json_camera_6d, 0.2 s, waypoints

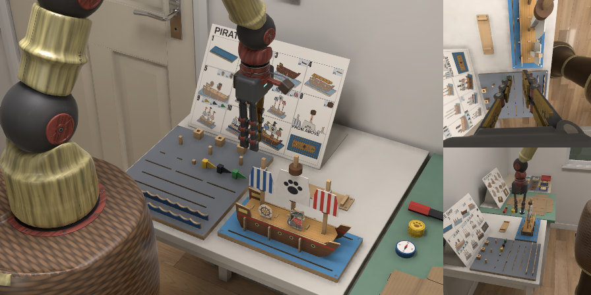R 74 -24 1720, 0 81 59, -52 51 -69, 25. Base. Camera 1207, -2 -81 -59
{"arm": {"position": [0.074, -0.024, 1.720], "rotation": [0.857, 0.299, -0.419, -0.515, 0.506, -0.692], "gripper": 0.025}, "base": [0.000, 0.000, 0.000]}

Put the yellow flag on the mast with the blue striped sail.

{"arm": {"position": [0.046, -0.018, 1.769], "rotation": [0.857, 0.304, -0.416, -0.515, 0.511, -0.688], "gripper": 0.025}, "base": [0.000, 0.000, 0.000]}
